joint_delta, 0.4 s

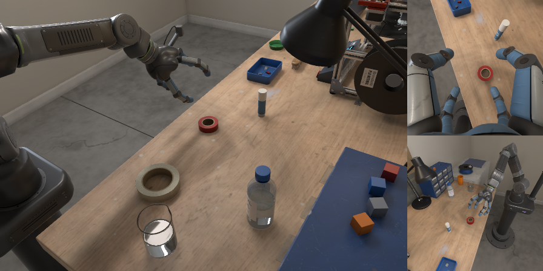R joints -65 -36 -80 114 120 -39 -15, 485 -292 152, 60 -28 -75, -76 -50 -42, 106, tips 0 -62 147, 61 0 147, 0 61 147, -61 0 147. Camera -137 -829 632, 59 48 -64, 58 -81 -8

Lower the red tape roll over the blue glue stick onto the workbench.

R382420361399494484439503t500499500i502500500m500502500r498500500
